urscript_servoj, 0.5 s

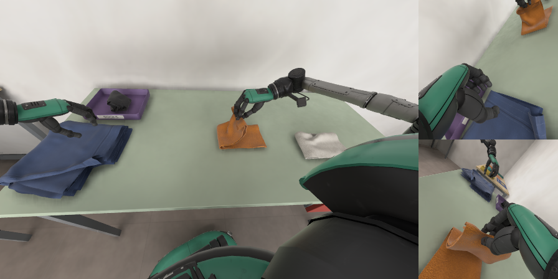R joints 54 86 -58 91 149 -64 -88, 455 -353 934, 13 36 -93, 32 87 38, 4, tips 13 36 124, 22 55 127, 1 54 127, -13 50 123, -28 49 109. L joints 70 52 -61 81 115 -57 -55, 589 173 948, 11 -29 -95, -37 88 -31, 42, tips 15 -18 124, 21 -75 125, 4 -76 125, -13 -75 122, -28 -78 109. Torso joints 244. Base. Head -26 43. Camera 128 -36 1292, 57 -32 -76, -43 -90 5
servoj([0.9354, 1.5073, -1.0154, 1.5835, 2.5927, -1.1102, -1.5312]) # right
rq_move(246) # right
set_thumb([0.013, 0.036, 0.124]) # right
set_index([0.022, 0.055, 0.127]) # right
set_middle([0.001, 0.054, 0.127]) # right
set_ring([-0.013, 0.050, 0.123]) # right
set_little([-0.028, 0.049, 0.109]) # right
servoj([1.2267, 0.9012, -1.0581, 1.4070, 2.0062, -0.9987, -0.9516]) # left
rq_move(143) # left
set_thumb([0.015, -0.018, 0.124]) # left
set_index([0.021, -0.075, 0.125]) # left
set_middle([0.004, -0.076, 0.125]) # left
set_ring([-0.013, -0.075, 0.122]) # left
set_little([-0.028, -0.078, 0.109]) # left
set_torso([0.244])
set_base([0.000, 0.000, 0.0000])
set_head([-0.4514, 0.7504])

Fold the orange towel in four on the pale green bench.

servoj([0.8525, 1.4777, -1.0487, 1.4089, 2.7378, -1.2172, -1.7547]) # right
rq_move(254) # right
set_thumb([0.021, 0.081, 0.098]) # right
set_index([0.018, 0.025, 0.112]) # right
set_middle([0.005, 0.039, 0.118]) # right
set_ring([-0.013, 0.047, 0.122]) # right
set_index([0.021, -0.075, 0.126]) # left
set_middle([0.004, -0.075, 0.125]) # left
set_ring([-0.012, -0.075, 0.122]) # left
